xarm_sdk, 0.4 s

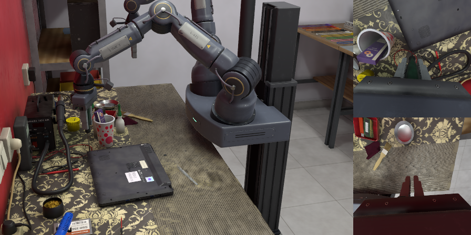R 341 -378 233, 0 0 -100, 0 -100 0, 8. L 576 89 128, 0 0 -100, 40 92 0, 26. Base. Camera 588 1452 747, -22 -89 -41, -97 23 1
right.set_servo_cartesian([341.1, -378.3, 232.5, -179.8, 0.1, 0.2])
right.set_gripper_position(59)
left.set_servo_cartesian([576.3, 89.0, 127.8, 179.9, -0.2, 156.5])
left.set_gripper_position(203)
base.move(0.0, 0.0, 0.0)

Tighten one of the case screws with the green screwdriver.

right.set_servo_cartesian([341.2, -378.1, 232.8, -179.8, 0.0, 0.2])
right.set_gripper_position(68)
left.set_servo_cartesian([575.8, 89.6, 122.8, 180.0, -0.2, 145.8])
left.set_gripper_position(0)
base.move(-0.1, 0.0, 0.0)
